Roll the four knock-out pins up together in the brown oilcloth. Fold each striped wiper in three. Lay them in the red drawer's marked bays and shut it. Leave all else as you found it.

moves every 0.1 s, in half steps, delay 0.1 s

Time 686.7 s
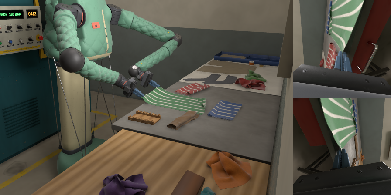C519 R498637664580545460540411480002e409562579 L524637717580545460460589520002e558567828

R497448503510500520500e504446484 L494448502510500520500e514454510
R499448502510500520500 L497446503510500520500e512452513
R499448502510500520500 L498446501510500520500e512452513
R498446501509500522500 L496444501508500520500e510452514
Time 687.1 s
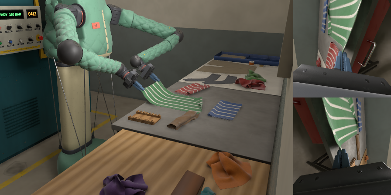C519 R497627664572559464552419473002e409551576 L524626718572559464447581527002e561557831

R496444501511500522500 L496444501510500520500e510454514
R496440501511500522500 L497438503511500522500e509448514
R497436503511500522500 L498434501511500522500e510444512
R499434502511500522500 L498432501511500522500
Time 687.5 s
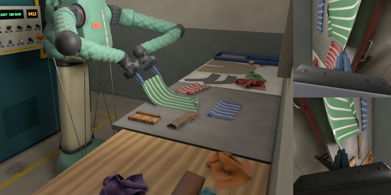C519 R497615664562572469564430468002e408539574 L523614718562572469436570532002e562547833

R499434502511500524500 L498434501511500522500
R498432501511500524500 L498432501511500524500
R496432501511500522500 L498432501511500524500
R496430501511500522500e499440496 L498430501511500522500e504444507
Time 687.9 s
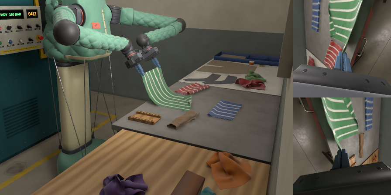C519 R497604664551582474573442463002e408530573 L523603718551582474427558537002e563539835

R496432501511500522500e502442499 L496432501511500522500e501466504
R498432501511500522500e499446498 L496430501511500522500e503450503
R497434503510500520500 L499434502510500520500
R499430502510500518500 L498428501509500516500
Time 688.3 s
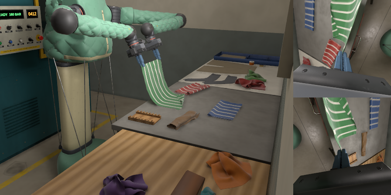C519 R496590664538590481581457459002e407518572 L523589718538591481419542541002e564529837

R497432503508500519500 L496432501510500518500
R496430501508500519500 L498430501508500519500
R496430501508500519500 L498430501508500519500e498450501
R497432503510500518500 L496432501509500516500e499444498
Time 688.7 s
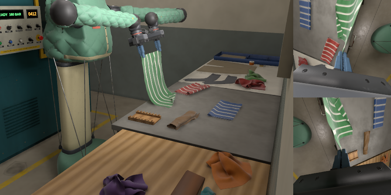C519 R496574664525596488586472457002e406508573 L523573718524596487414527544002e564516838

R497430503509500516500e504464505 L496430501509500516500
R494432502507500517500 L494430502509500516500
R496434501507500515500 L497434503507500515500
R497440503506500513500 L497440503505500511500
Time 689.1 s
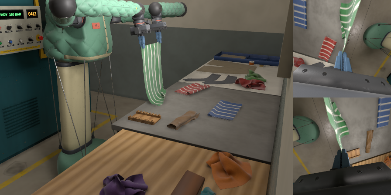C519 R496560665513599493588485456002e406500574 L522559718513599494412515545002e563508837

R497440503505500509500 L497442503505500509500
R495442504505500509500 L496442501505500509500
R494440502505500509500e506478506 L496440501505498509500
R496444501503500510500e508476506 L494442502505500509500
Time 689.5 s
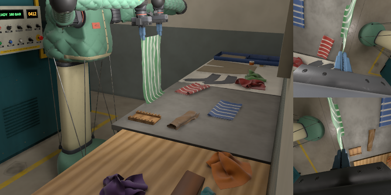C519 R495550665507600497589492455002e406497574 L522549718507600496411508545002e563504837

R497444503503500510500e511476507 L497446503505500509500
R497456503504500507500 L497456503502500508500
R497470503 L497470503502500506500
R497484503501500502500
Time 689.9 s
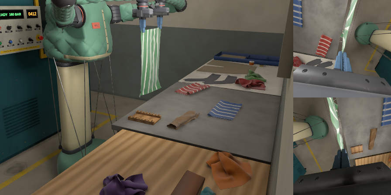C519 R495540665501600500589499455002e406491575 L522538718501600499411501545002e563500836

L498492501
R498498501
hold
hold
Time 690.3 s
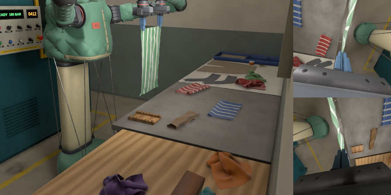C519 R495538665500600500589500455002e406490576 L522537718500600500411500545002e562499836

hold
L496498501
L496498499
hold
